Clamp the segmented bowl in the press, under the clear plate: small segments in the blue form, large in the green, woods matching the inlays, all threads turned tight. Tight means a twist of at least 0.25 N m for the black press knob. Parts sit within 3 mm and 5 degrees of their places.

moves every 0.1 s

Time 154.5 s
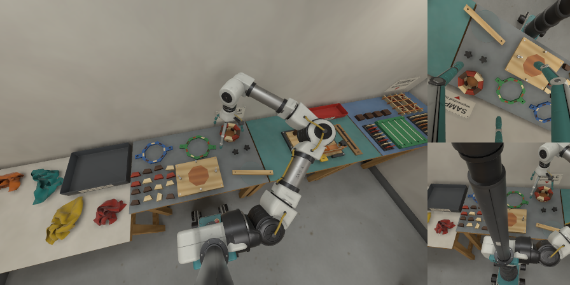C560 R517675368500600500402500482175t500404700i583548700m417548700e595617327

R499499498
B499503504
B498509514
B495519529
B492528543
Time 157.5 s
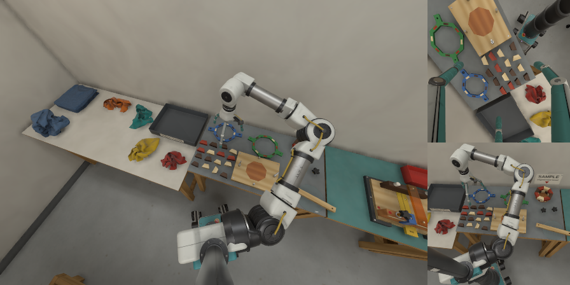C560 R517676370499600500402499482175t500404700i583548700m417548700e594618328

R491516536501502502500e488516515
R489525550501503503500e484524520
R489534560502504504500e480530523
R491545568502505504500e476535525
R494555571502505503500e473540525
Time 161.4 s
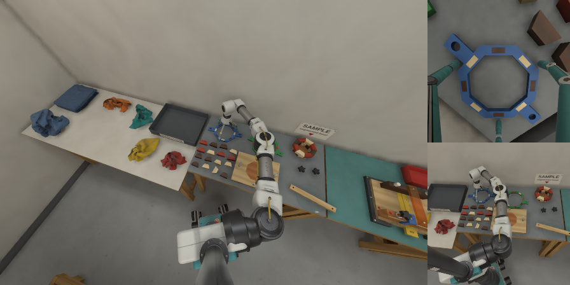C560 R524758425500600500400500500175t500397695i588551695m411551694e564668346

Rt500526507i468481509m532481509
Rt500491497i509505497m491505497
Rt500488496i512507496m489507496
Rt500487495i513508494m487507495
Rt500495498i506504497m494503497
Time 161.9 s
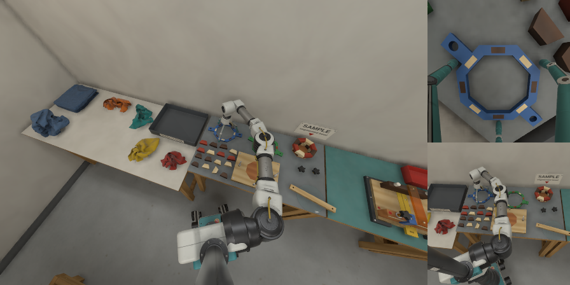C560 R524759425499600500400500500175t500392693i594554693m407554693e564669346

Rt500501500i499500500m501500500
Rt500503501m503499501
Ri497498501m502499501
R499497498
R499496497
hold
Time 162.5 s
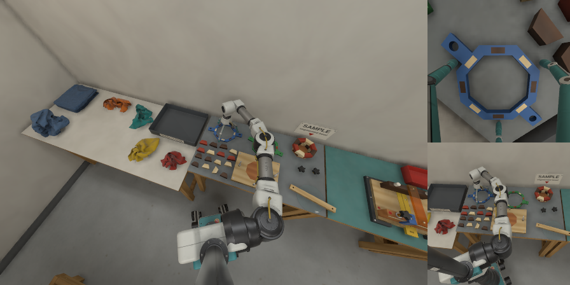C560 R524759425499600500400499500175t500393693i592553693m407554693e565669346

hold
R499498498
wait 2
Rt500503502i498499502m503498502
R499499498500499499500t500508505i493496505m508495505
Rt500511506i491495506m510494506
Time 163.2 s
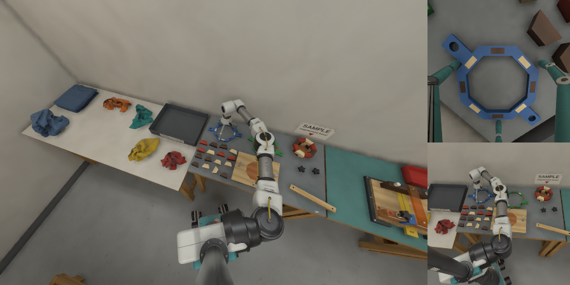C560 R524759425500600500400500500175t500399697i588551696m412550696e565669346

Rt500511504i490494504m509495504
Rt500499499i490494502m498501499
Rt500499500i498499501m499500500
Rt500508503i488493505m512492505
R499497499t500521506i478488507m525486508
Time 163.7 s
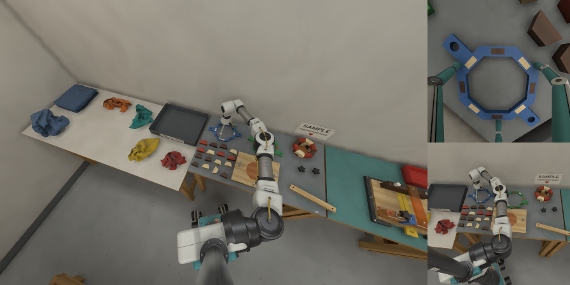C560 R524758425500600500400500499175t500402698i581546700m414549698e564668347

R500495499t500527506i469482507m532481508
R499489499t500525506
R500474498m531479508
R501458496t500522506i470481507
R505442487m531478508
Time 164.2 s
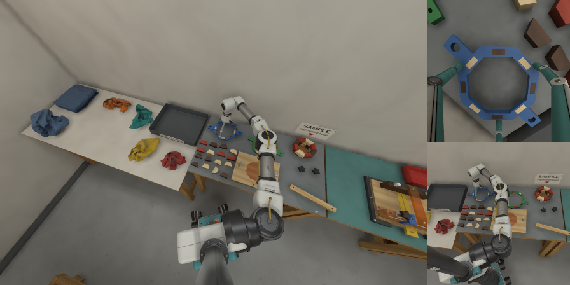C560 R524749424500600500400500499175t500404698i580546700m415550698e566665346

R512433476500501500500
R522431460i471483506m531479508
R531435446500502500500
R538450435
R540466430499502500500
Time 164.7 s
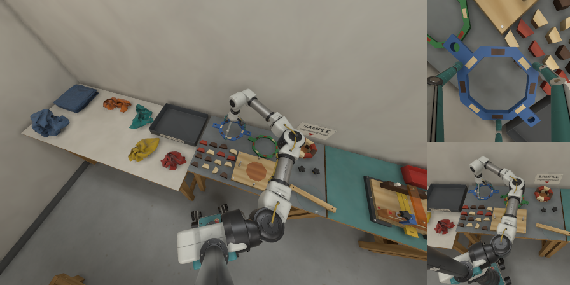C560 R535724405500600501400500501175t500404698i579546700m414549698e590652338

R541482428
R540491428498502500500
R540496428
R541499427499502500500t499524506i472483506m530478508
R541499427499502500500
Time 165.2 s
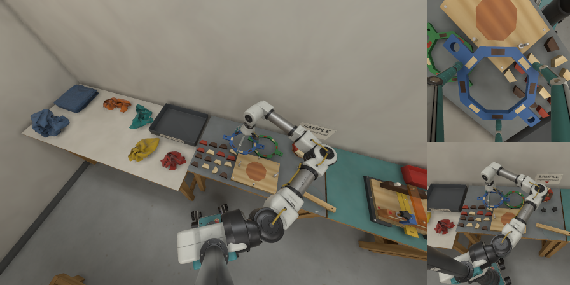C560 R552721375500600501400500504175t500404698i579546700m414549698e616651318

R541500428
R540499429498502500500
R539499430
R536499434499502500500t499524506i473482506
R532500442
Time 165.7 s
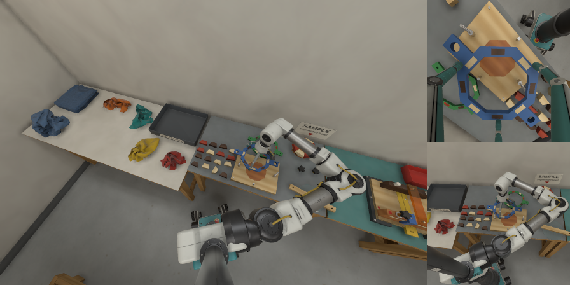C560 R569721346500600501400500507175t500403698i579546700m414549698e634654290

R522507458499501500500t499524506i474482506
R513514474t499524506m530478508
R505516488t499525506
R502513495t498525506i474483506
R500507498t498525506
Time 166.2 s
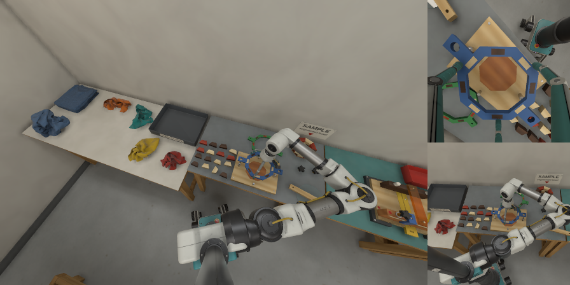C560 R574727337500600500400500507175t500404698i580546700m414549698e638655277

Rt498525506m530477508
Rt498525506
Rt498525506
Rt498525506
Rt498525506
Rt498525506i475483506
Rt498525506
R498498499t498525506
Rt498525506
Rt498525506m530476508
R499499499t498525506i476483506
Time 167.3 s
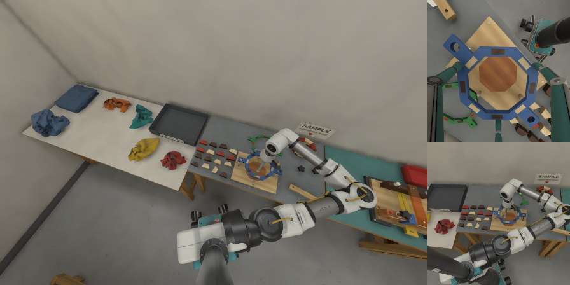C560 R574727338500600500400500507175t500403698i580546701m414548698e638655277

R499499499t498526507
Rt498526507
Rt498526506
Rt498526506i477484505
R499500498t498526506
R499503498500499499500t498526506
R499508497t498526506
R498516498t498526506
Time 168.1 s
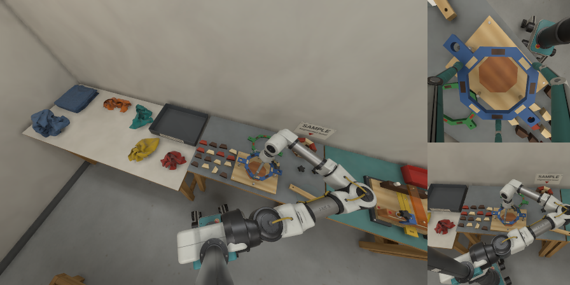C560 R574729337501600500400501507175t500404698i580545700m414549698e638655277

R499528498t497526506i477485505m529476508
R499534498t497526506
R499534498t497526506i478485505
R499526499t497526506
R499515499t497526506
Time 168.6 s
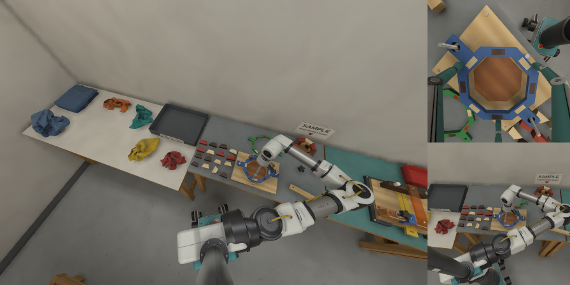C560 R574743337501600499400501507175t500404698i580545700m414549698e638656278

Rt497526506
Rt497526506
Rt497526506i479486505
Rt497526506
Rt497526506
Rt497526506
Rt497526506
R499499498500499500500t497526506
Rt497526506
R500500498t497526506i480487505
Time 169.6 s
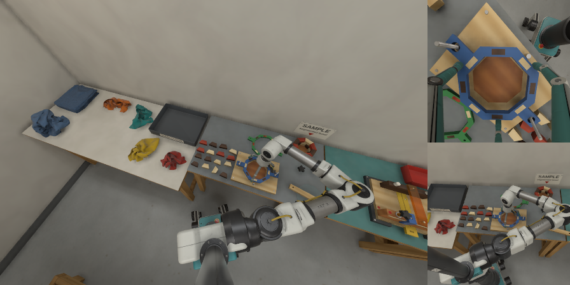C560 R574744337501600500400501506175t500404699i580546700m414549698e638657278

R500501498t497526506
R500503498t497526506
R499506499t497526506
R499508499t497526506
R499510499t497526506
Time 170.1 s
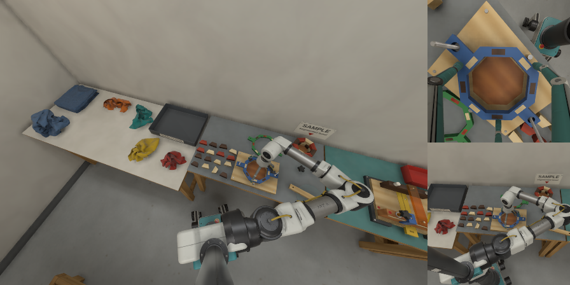C560 R574746337501600499400501506175t500404699i580546700m414549698e637657278

R499510499t497526506
R499510499t497526506i481487505
R499508499t497526506
R499506499t497526506
Rt497526506m529475508
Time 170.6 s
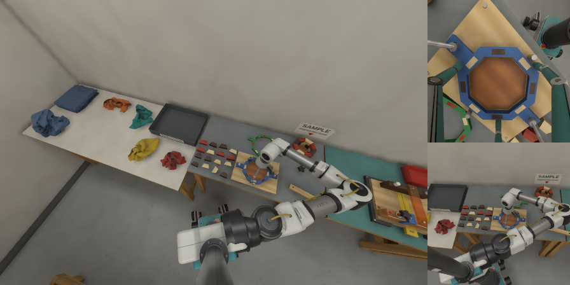C560 R574750337501600499400501506175t500404699i580546700m414549698e637657279

Rt497526506
Rt497526506
R499499499500499500500t497526506i481488505
Rt497526506
Rt497526506
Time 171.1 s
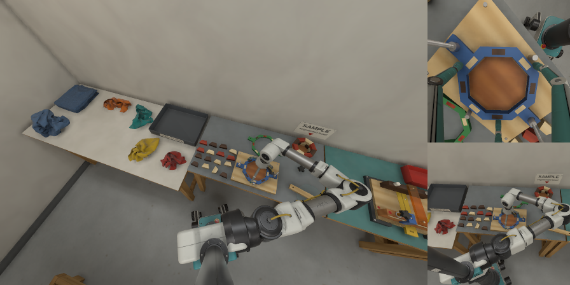C560 R574751337501600499400501505175t500403698i580546700m413549697e637657279

Rt497526506
Rt497526506
Rt497520505i486491504m522481507
Rt499506502i495497502m507494503
R499498499t500499500i501500500m499500500
Rt500499500i501501500m499501499
Rt500498500i501501500m499501499
Rt500498500i502501500m499501499
R499497498t500494497i506503497m495503496
R499493498t500491495i510505494m492505494
R499487498t500493495i509505494m494504495
R499482499t500497498m498502499
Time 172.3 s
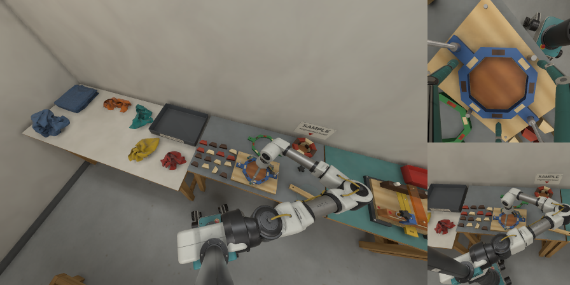C560 R574749337501600499400501505175t500393694i590552695m405554691e637657279

R499482499m502499501
R499487499m503499502
R499493499
hold
hold
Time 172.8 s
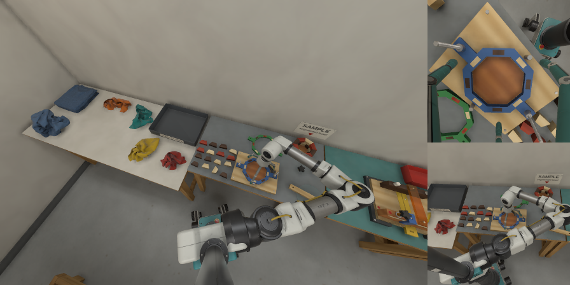C560 R574744337501600499400501505175t500393693i593553693m407554693e638657278

hold
R499494499t500507504i495497504m504497504
R497486499t500512506i490495506m509494506
R490470501500496500500t500513506i489494506m511494506
R481454504500492500500t500511503i489494503m511494504
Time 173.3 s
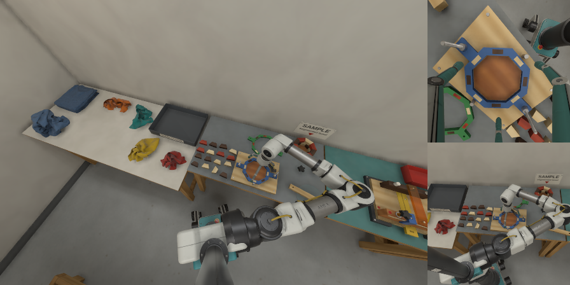C560 R572739338500600500400500503175t500405699i583548699m417548699e637656278

R466445509500485500500t500510501i491495501m509495502
R454445511500480500500t500511500i490494500m510494500
R446459514500476500500t500511500i491494500m509494500
R442474515500474500500t500511499i491494499m509495499
R441488515500474500500t500511500i490495500m510495500e469496557
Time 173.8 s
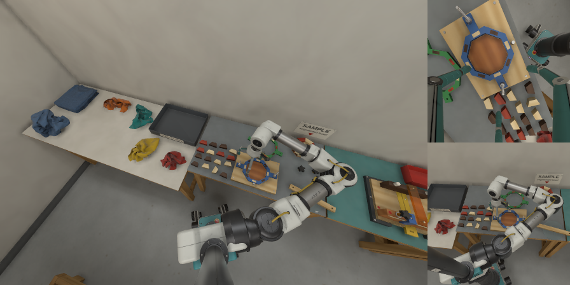C560 R555721343501600500403500475145t500422700i568539700m431540700e630655298

R441495515500474500500t500511500i490495500m510495500
R441498515500474500500t500512500i489494500m510494500
R441499515500473500500t500511500i490494500m510494500
R441499515500473500500t500511500i490494500m510494500
R441500516500473501500t500512500i489494500m510494500
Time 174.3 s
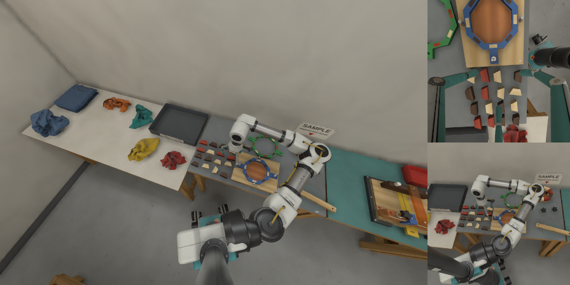C560 R528720350501600499423500436106t500442700i551529700m448530700e613653322

R441502515501474501500t500511500i490494500m510494500
R441508515501474501500t500512500i490494500m510494500
R441520515501474501500t500512500i490494500m510494500
R442534515500474501500t500512500i490494500m510494500
R444546515500474501500t500512500i490494500m510494500
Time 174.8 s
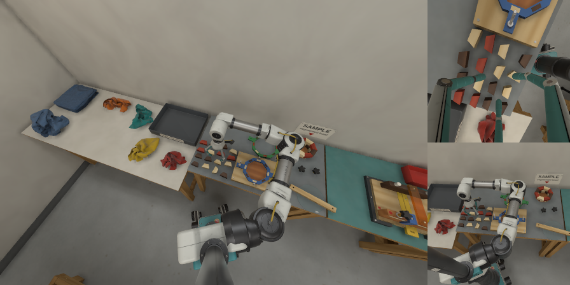C560 R504728358501600499453499412068t500461700i535520700m463521700e592657338

R448554513501476500500t500505500i491495500m510494500e453522520
R458554511501481500500t500505500i496498500m504497500e463524513
R469549507501487501500i497498500m504498500e474523507
R483537503501492501500t500508498i492496498m507496498
R493524500t500501500i499499500m502499500
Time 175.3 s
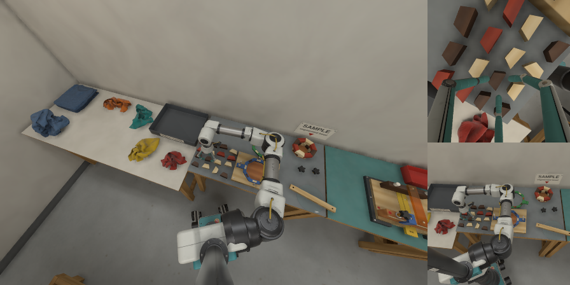C560 R490748362501600499474499403051t500469699i527516699m472516699e576667344

hold
R499503499
hold
hold
hold
R500507499
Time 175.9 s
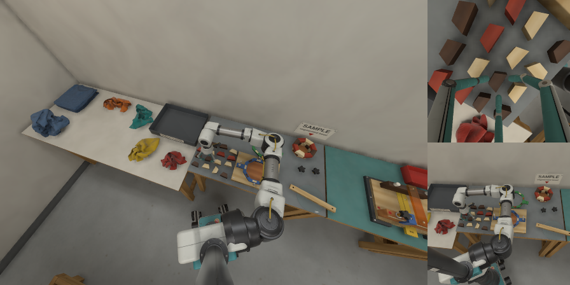C560 R489751362500600500475500403051t500468700i528516700m472516700e575669344

R500514499
R500514499
R500508499
hold
hold
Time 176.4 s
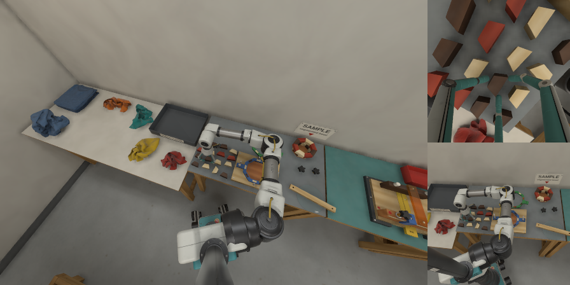C560 R490756362500600500475500403051t500468700i528516700m472516700e575671344

hold
Rt500503500i497499500m503499500
Rt500509500i493496500m507496500
Rt500512500i490494500m511494500
Rt500505499i494497499m506496499
Rt500508497i491493497m509493497
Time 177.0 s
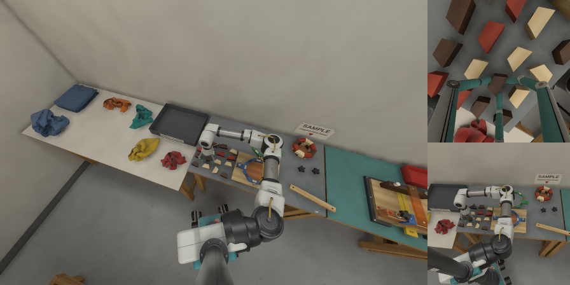C560 R490756362500600500475500403037t500474700i520513700m480513700e575671344

R499498499t500514495i486489494m513489494
R499495499i489490495m511490495
R499489499t500518495i490489496m510489496
R499475498t500516496i490490496m511490496
R500460498
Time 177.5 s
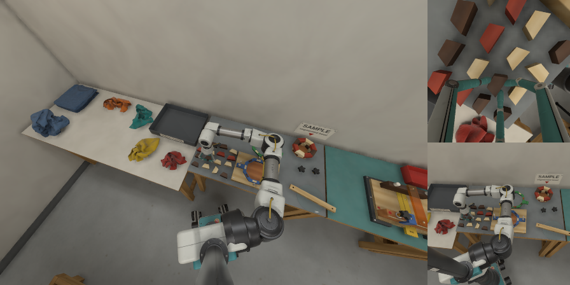C560 R489751362500600500475500403026t500474699i511512697m489512697e575669344

R503444497500501500500
R509434495500503500500i495490498m504490498
R524429488500508500500
R540431481500514500500e542467484
R556441475500520500500
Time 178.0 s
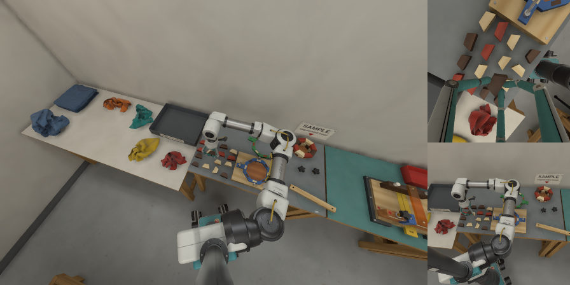C560 R499724358500600501465500406024t500474699i509512697m491512697e584657342

R567455471499523499500i497489498m502489498
R572472468499525499500
R574486468499525499500
R574495467499526500500
R574501467499526500500i495491497m505491497
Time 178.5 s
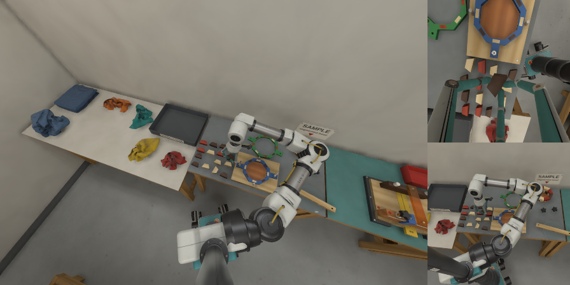C560 R530714345499600501433500426024t500474699i509512697m491512697e612653323

R573512467499526499500
R571523468500525499500
R564537472500522499500
R554547476500519499500
R537551483499513499500
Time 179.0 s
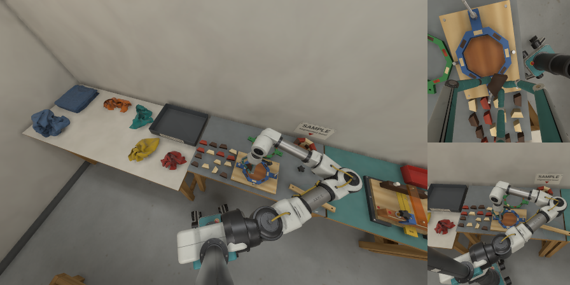C560 R557728334500600501412500452024t500474699i509512697m491512696e633656292

R521549489499508499500
R508537495
R502524498
R500511499
hold
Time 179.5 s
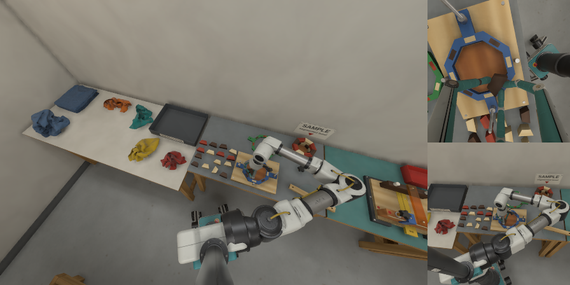C560 R561741332500600500410500456024t500474699i509512697m491512696e635658286

hold
hold
R499500498501500499500
R498502498502500498500
R497507498502500497500
R497512498502500497500
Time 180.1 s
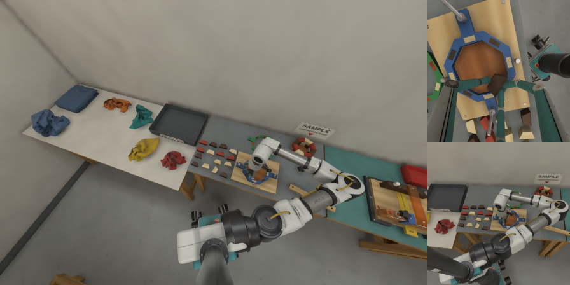C560 R561743332502600501410502456024t500474699i509512697m491512696e635658287

R498515499
R498515498501500498500
R498511498
R497506498
R497502498
